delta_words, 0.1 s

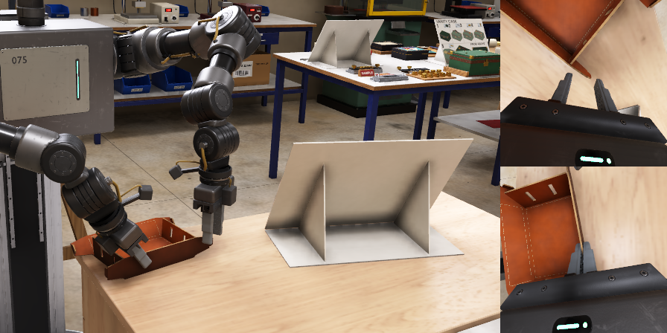R -179 632 1225, 42 82 38, 66 1 -75, 2. L -45 613 1329, 0 100 0, 35 0 93, 42. Base. Camera 1514, 2 32 95, 100 -6 0

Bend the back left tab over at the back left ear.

R right 0 tipaway 0 close 2 L left 3 down 23 near 2 tipaway 0 B500500500
